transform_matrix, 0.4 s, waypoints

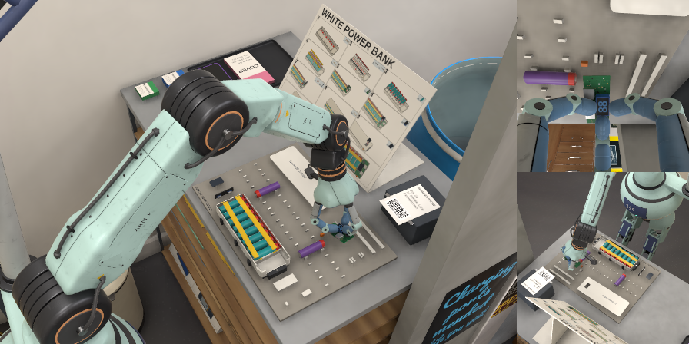R 551 19 58, 6 -34 -94, 91 -38 20, 15, tips 0 -17 133, 15 8 132, -11 6 133. Base. Camera 40 -531 1062, 32 59 -74, 88 -48 0
matrix: 0.420 0.905 0.061 0.551 0.861 -0.376 -0.343 0.019 -0.288 0.197 -0.937 0.058; gripper: 0.015; thumb: 0.000 -0.017 0.133; index: 0.015 0.008 0.132; middle: -0.011 0.006 0.133
base: 0.000 0.000 0.000

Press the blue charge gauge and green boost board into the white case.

matrix: -0.025 0.997 0.071 0.501 0.974 0.040 -0.223 0.028 -0.225 0.064 -0.972 0.066; gripper: 0.001; thumb: 0.000 -0.008 0.127; index: 0.007 -0.001 0.126; middle: -0.008 0.004 0.131
base: -0.001 0.000 0.000
